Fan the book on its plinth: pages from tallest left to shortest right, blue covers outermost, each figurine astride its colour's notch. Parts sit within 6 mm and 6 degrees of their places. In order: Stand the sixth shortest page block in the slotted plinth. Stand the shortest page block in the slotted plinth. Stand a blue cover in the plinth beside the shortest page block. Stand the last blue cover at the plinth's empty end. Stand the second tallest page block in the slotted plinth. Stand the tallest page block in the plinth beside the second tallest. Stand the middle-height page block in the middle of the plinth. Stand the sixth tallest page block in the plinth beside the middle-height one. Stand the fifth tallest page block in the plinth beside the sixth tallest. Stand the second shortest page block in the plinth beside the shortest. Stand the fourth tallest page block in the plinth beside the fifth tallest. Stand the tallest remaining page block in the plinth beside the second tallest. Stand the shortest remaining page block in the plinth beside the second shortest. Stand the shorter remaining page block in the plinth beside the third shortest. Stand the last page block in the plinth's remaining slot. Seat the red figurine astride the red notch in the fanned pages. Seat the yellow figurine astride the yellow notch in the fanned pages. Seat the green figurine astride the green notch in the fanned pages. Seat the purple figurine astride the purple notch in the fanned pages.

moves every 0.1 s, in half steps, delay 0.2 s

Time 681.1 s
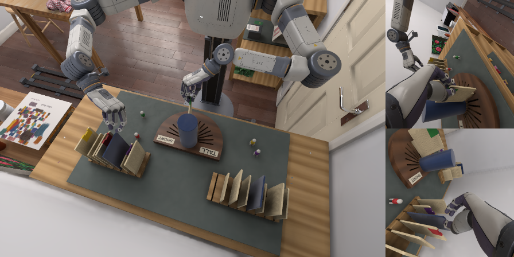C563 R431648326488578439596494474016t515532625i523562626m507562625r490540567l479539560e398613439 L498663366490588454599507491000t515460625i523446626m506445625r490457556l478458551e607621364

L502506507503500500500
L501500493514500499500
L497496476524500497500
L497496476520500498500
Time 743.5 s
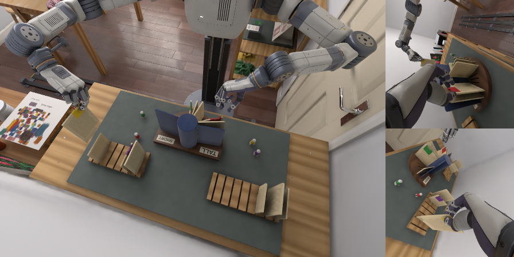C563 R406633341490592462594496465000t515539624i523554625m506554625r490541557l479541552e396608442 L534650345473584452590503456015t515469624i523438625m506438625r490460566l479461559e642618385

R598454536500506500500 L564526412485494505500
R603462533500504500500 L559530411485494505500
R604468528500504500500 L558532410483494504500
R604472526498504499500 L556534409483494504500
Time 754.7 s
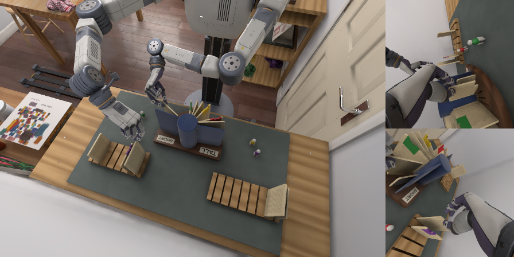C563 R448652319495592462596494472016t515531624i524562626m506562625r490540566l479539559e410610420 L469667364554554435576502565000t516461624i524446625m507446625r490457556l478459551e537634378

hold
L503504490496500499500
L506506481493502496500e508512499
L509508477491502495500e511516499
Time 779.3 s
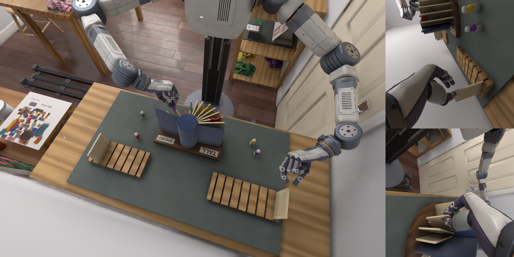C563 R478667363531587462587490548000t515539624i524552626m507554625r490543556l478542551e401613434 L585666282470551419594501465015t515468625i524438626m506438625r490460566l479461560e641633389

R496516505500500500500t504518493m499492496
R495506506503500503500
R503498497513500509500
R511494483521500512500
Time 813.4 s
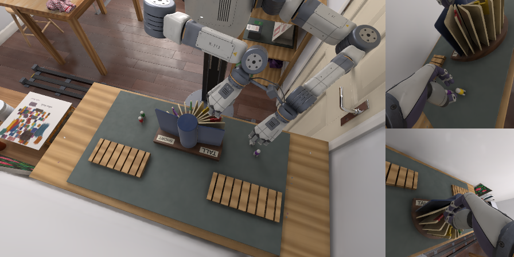C563 R524647339493599513423503436000t515543624i524553625m506551625r490541560l478541554e475592392 L567679329500600500582500557025t515473625i523433626m507433625r490460566l479461560e650620394

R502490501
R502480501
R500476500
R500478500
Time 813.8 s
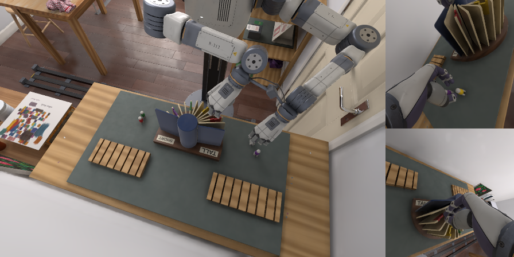C563 R524646339493599513423503436000t515543624i524553625m506551625r490541560l478541554e475591392 L567679329500600500582500557025t515473625i523433626m507433625r490460566l479461560e650620394

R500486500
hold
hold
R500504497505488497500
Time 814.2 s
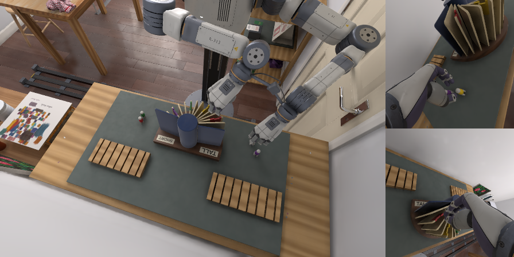C563 R524642339493599513423503436000t515543624i524553625m506551625r490541560l478541554e475589392 L567679329500600500582500557025t515473625i523433626m507433625r490460566l479461560e650620394

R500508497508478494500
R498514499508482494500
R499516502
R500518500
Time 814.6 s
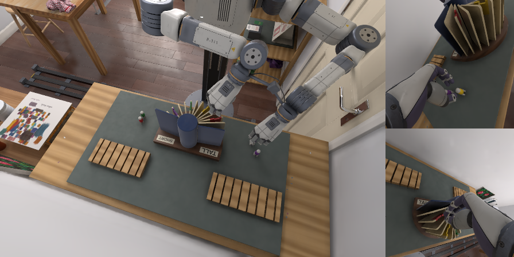C563 R524643339494599516429507430000t515543624i524553625m506551625r490541560l478541554e474590392 L567679329500600500582500557025t515473625i523433626m507433625r490460566l479461560e650620394

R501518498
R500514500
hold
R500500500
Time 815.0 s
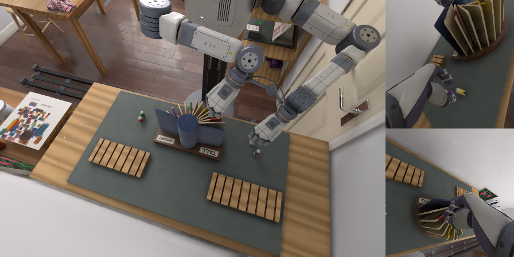C563 R524647339495598517430509429000t515543624i524553625m506551625r490541560l478541554e472592392 L567679329500600500582500557025t515473625i523433626m507433625r490460566l479461560e650620394

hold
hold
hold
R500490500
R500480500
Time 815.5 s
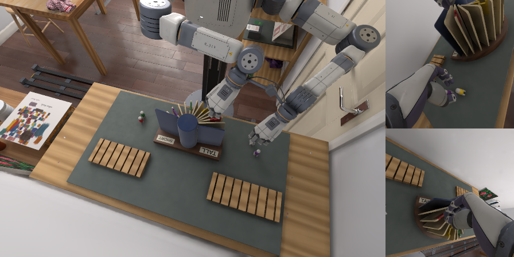C563 R524647339495598517430509429000t515543624i524553625m506551625r490541560l478541554e472592392 L567679329500600500582500557025t515473625i523433626m507433625r490460566l479461560e650620394

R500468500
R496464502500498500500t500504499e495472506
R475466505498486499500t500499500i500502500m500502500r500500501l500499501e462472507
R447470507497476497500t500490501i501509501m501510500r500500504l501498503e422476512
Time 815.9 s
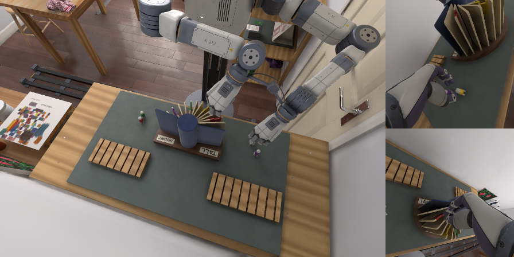C563 R524643339495599517430508429000t515543624i524553625m506551625r490541560l478541554e473591392 L567679329500600500582500557025t515473625i523433626m507433625r490460566l479461560e650620394

R416482510495468496500t500484500i500510500m501516500r500499505l500499504e385486521
R395492513497464495500t500485500i500512500m500513500l500499504e365494532
R388504515497464495500r500500502l500500502e362504543
R386510514497466495500r500500501e367510552
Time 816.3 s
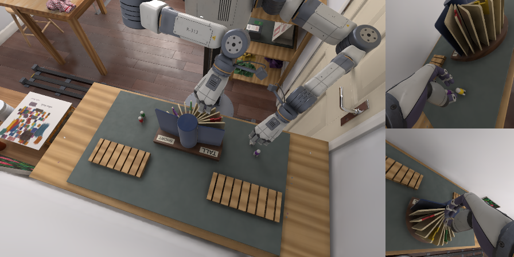C563 R512638340494599513444508418014t515533625i524561625m507563625r490540564l479539558e459586394 L567679329500600500582500557025t515473625i523433626m507433625r490460566l479461560e650620394

R388516515495466496500
R388516515497468497500
R389518516495468496500
R391522515497468495500e398528584
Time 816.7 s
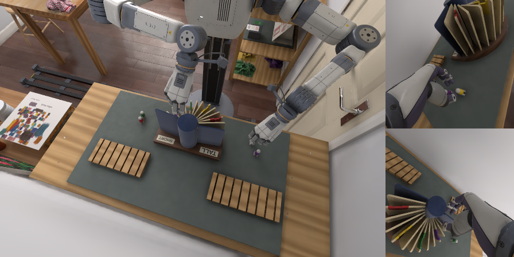C563 R489640343495599509466507406025t515527624i524567625m506567625r490540566l479539559e432587404 L567679329500600500582500557025t515473625i523433626m507433625r490460566l479461560e650620394

R389528516497468495500e409526588
R392532519497468497500
R398542521495468496500
R404548523495466496500
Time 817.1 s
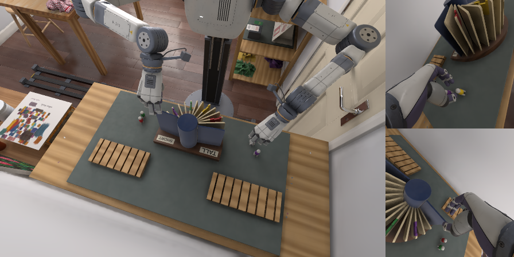C563 R467645346496600506488505401025t515526624i524567625m506567625r490540566l479539559e411593420 L567679329500600500582500557025t515473625i523433626m507433625r490460566l479461560e650620394

R406558528495466496500
R412558530495468496500
R421556528497472497500
R435548524497476497500e479518556
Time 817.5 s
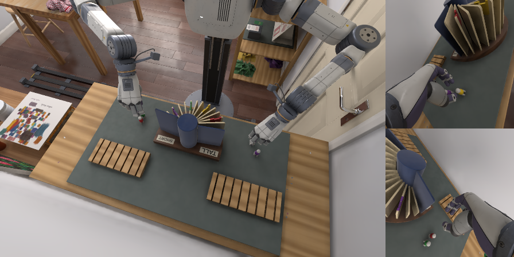C563 R447655350498600502511502401025t515526624i524567625m506567625r490540566l479539559e398601439 L567679329500600500582500557025t515473625i523433626m507433625r490460566l479461560e650620394

R453536518498482499500
R468524513498488499500
R484514507
hold
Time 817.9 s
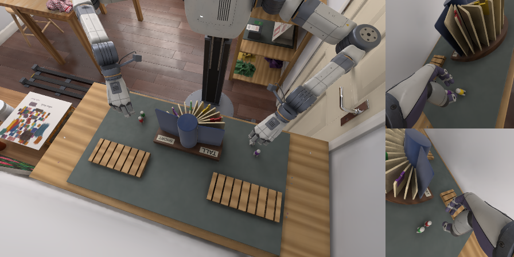C563 R435664355499600500526500404025t515526624i524567625m506567625r490540566l479539559e393606451 L567679329500600500582500557025t515473625i523433626m507433625r490460566l479461560e650619394

hold
hold
R503502500500490500500
R503508503500482500500
R503514503500472500500
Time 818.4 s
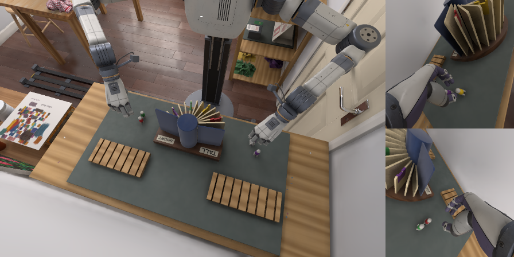C563 R434665355500600499528500404025t515526624i524567625m506567625r490540566l479539559e392607453 L567679329500600500582500557025t515473625i523433626m507433625r490460566l479461560e650620394

R505518504500468500500
R506518502500464500500
R506518502500462500500
R507518504500462500500
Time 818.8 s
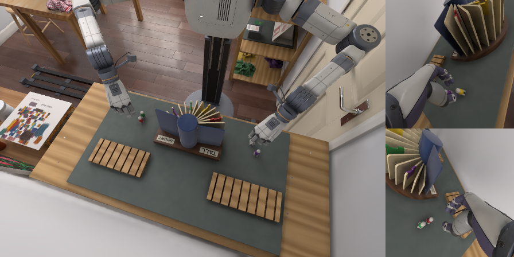C563 R435667356500600499544500410025t515526624i524567625m506567625r490540566l479539559e393608453 L567679329500600500582500557025t515473625i523433626m507433625r490460566l479461560e650619394

R507518504500462500500
R506518505500462500500
R505518504500462500500
R506520505500462500500e508512478
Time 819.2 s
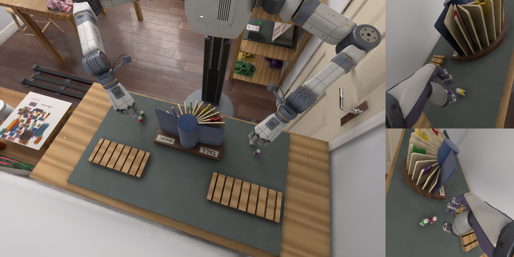C563 R436671357500600499566500425025t515526624i524567625m506567625r490540566l479539559e393611450 L567679329500600500582500557025t515473625i523433626m507433625r490460566l479461560e650619394

R506520502500462500500e508506478
R506518502500464500500e509510477
R506518502500464500500e511512475
R505516504502466501500e511512478
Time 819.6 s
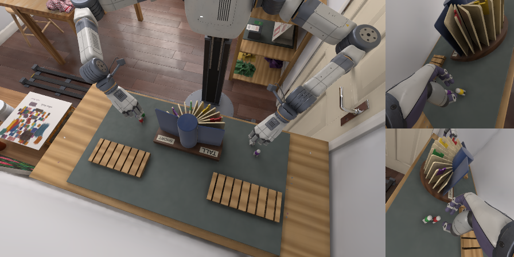C563 R437675357500600499583499444025t515526624i524567625m506567625r490540566l479539559e395614446 L567679329500600500582500557025t515473625i523433626m507433625r490460566l479461560e650620394

R503514503502472501500
R502510501500480500500
R502508501500486500500
R500504500
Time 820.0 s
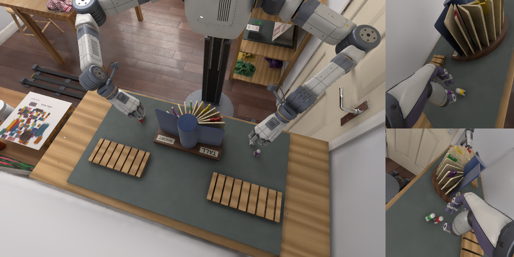C563 R438678358500600500593500463025t515526624i524567625m506567625r490540566l479539559e397616441 L567679329500600500582500557025t515473625i523433626m507433625r490460566l479461560e650620394

hold
R500500500
hold
hold
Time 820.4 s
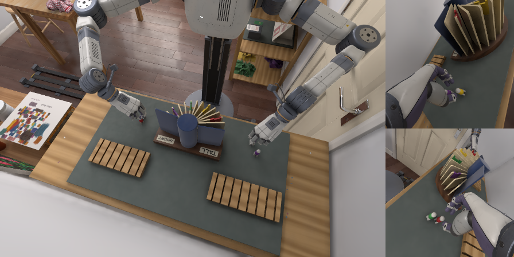C563 R438679358500600500596500471025t515526624i524567625m506567625r490540566l479539559e398617440 L567679329500600500582500557025t515473625i523433626m507433625r490460566l479461560e650620394

hold
R500524500500496500500
R501548498
R503554500500496500500
R500538500500498500500
R500520500
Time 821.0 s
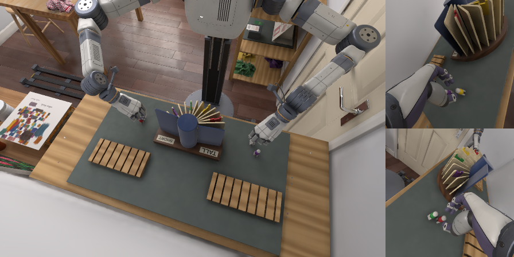C563 R439683358500600500596500473025t515526624i524567625m506567625r490540566l479539559e399619439 L567679329500600500582500557025t515473625i523433626m507433625r490460566l479461560e650620394

hold
hold
Rt500505500i500495500m500495500
hold
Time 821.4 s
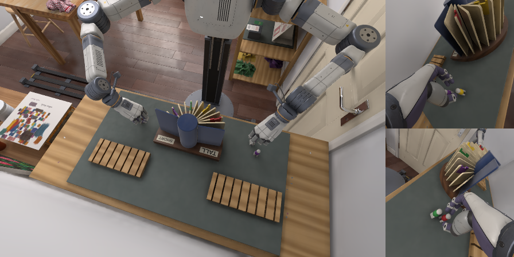C563 R438689358500600500596500474025t515526624i524567625m506567625r490540566l479539559e399622438 L567679329500600500582500557025t515473625i523433626m507433625r490460566l479461560e650620394

Ri500495500m500495500
Rt500504500i500495500m500495500
Rt500504500i500495500m500495500
Ri500495500m500495500
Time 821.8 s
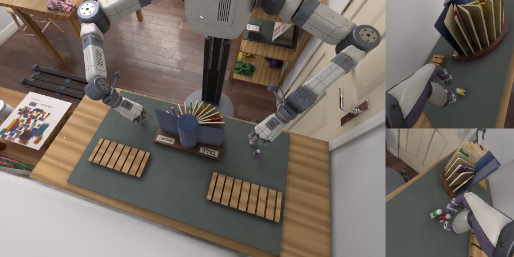C563 R438689358500600500596500474016t515531624i524562625m506562625r490540566l479539559e399622438 L567679329500600500582500557025t515473625i523433626m507433625r490460566l479461560e650620394

Rt500504500i500495500m500495500
Rt500499500i500495500m500494500
Rt500502499i499499499m500499499
Rt500507498i499498499m500498498r500500499l500500499
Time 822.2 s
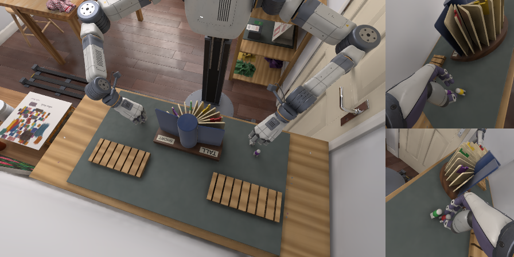C563 R439689358500600500596500474008t515534625i524557626m506557626r490540566l479539559e399622438 L567679329500600500582500557025t515473625i523433626m507433625r490460566l479461560e650620394

Rt501513496i499498498m500497497r500500497l501500497
Rt501511497i499496499
Rm500495498r500500497
R502492501t500506498r500500497l501501498
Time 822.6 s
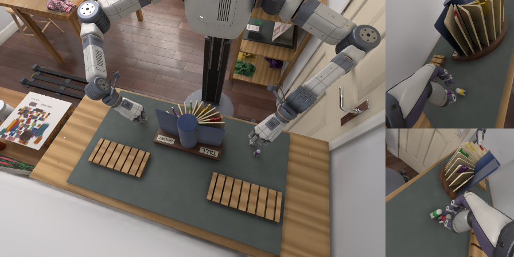C563 R438689358500600500596500474006t515536624i524556625m506556625r490540565l479539558e399622438 L567679329500600500582500557025t515473625i523433626m507433625r490460566l479461560e650620394

R502484501t500504499m500496498l501501498
R500470500i499497499r500500497l500500498
R500462497500502500500t500505499l500500498e496476499
R501456480500510500500r500501498l500501498
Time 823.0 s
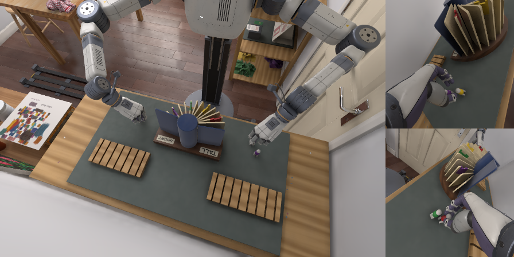C563 R439687358500600500596500473005t515536624i524556625m506556625r490540561l479540555e399621439 L567679329500600500582500557025t515473625i523433626m507433625r490460566l479461560e650620394

R504452464500520500500
R511442459500528500500
R520432464500534500500t500506498r499501499
R527428484500538500500
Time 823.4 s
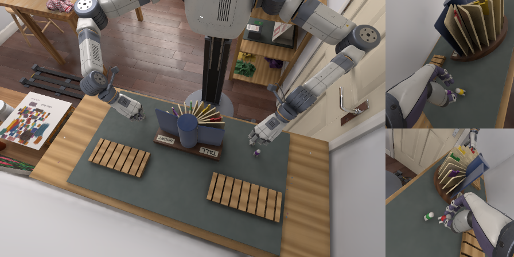C563 R439679355500600500594500467006t515535624i523556625m506556625r490541559l479540553e399617438 L567679329500600500582500557025t515473625i523433626m507433625r490460566l479461560e650620394

R533428499500540500500
R537430513500538500500e485456527
R541432519500538500500e487456528
R547436522498538499500t500507498i500497499r500501499l500501499e491454523
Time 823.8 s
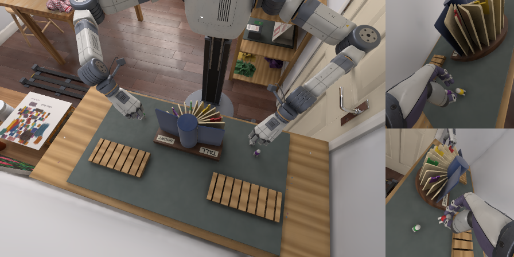C563 R444665350500600500583500444006t515535624i523556625m506556625r490541558l479541552e398610439 L567679329500600500582500557025t515473625i523433626m507433625r490460566l479461560e650620394

R553440521498540499500t501508497i500496498m499496498e496458515
R558446518501538498500t501509497m499495498r500501498
R565450513501538498500r500501498l500500499
R573458504501540498500
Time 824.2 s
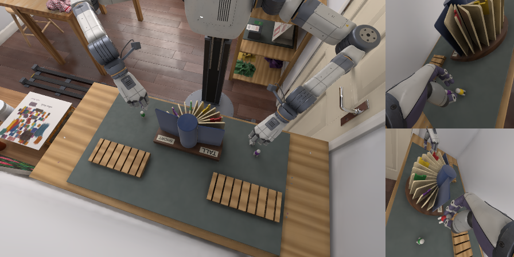C563 R453652354500600499566500424005t515536624i524556625m506556625r490542557l478542552e396601443 L567679329500600500582500557025t515473625i523433626m507433625r490460566l479461560e650620394

R576464497500540500500
R580470489500540500500
R583472486500538500500e546460434
R585474480501538498500e558456426
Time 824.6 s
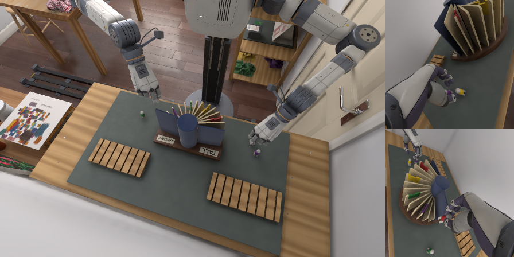C563 R467643356500600499543500410004t515536623i524556625m506556625r490543556l478542551e399594438 L567679329500600500582500557025t515473625i523433626m507433625r490460566l479461560e650620394

R583478479501540498500t500506498i499497499m500496498
R584480475500540500500t500504499m500497498
R584484475500540500500r500500501l501500501
R584486472500538500500m500497499
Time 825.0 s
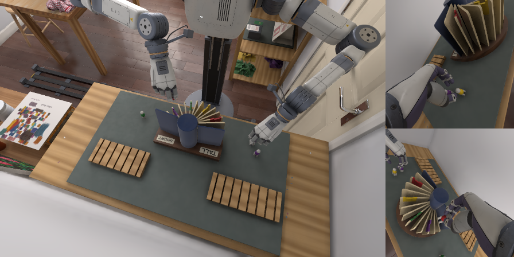C563 R484638353500600500518500402004t515536623i524556625m506556625r490543556l478542551e410586424 L567679329500600500582500557025t515473625i523433626m507433625r490460566l479461560e650620394

R581488472500538500500t500505499i499498500e595472434
R581492472500538500500e601476439
R580496474498540499500e603482446
R574504474498538499500e604492452
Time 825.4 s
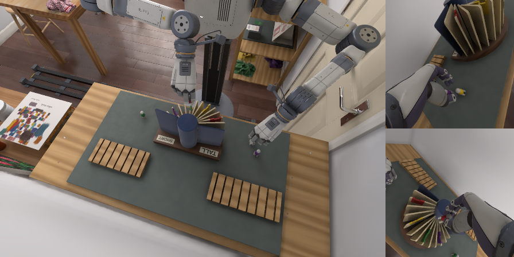C563 R500635347500600500491500400005t515536624i524556625m506556625r490543557l479542552e428581409 L567679329500600500582500557025t515473625i523433626m507433625r490460566l479461560e650620394

R567512473500538500500
R555522476500534500500
R544530479499530502500
R530526486499522502500
